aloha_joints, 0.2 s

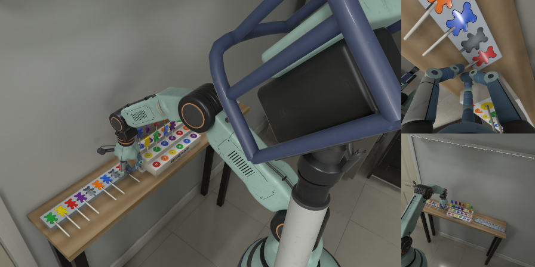R joints -5 46 75 -1 50 69, 602 49 42, 3 -1 -100, 44 -90 2, 12, tips 0 -17 146, -6 -4 134, -15 9 147. Torso joints 291. Base. Camera -62 537 908, 44 -63 -64, -77 -63 9
[-0.083, 0.798, 1.314, -0.024, 0.880, 1.208, 0.08, 0.000, -0.017, 0.146, -0.006, -0.004, 0.134, -0.015, 0.009, 0.147, 0.291, 0.000, 0.000, 0.000]

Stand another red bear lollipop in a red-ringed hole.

[-0.083, 0.828, 1.265, -0.018, 0.934, 1.211, 0.08, 0.000, -0.017, 0.146, -0.006, -0.004, 0.134, -0.015, 0.009, 0.147, 0.291, 0.000, 0.000, 0.000]
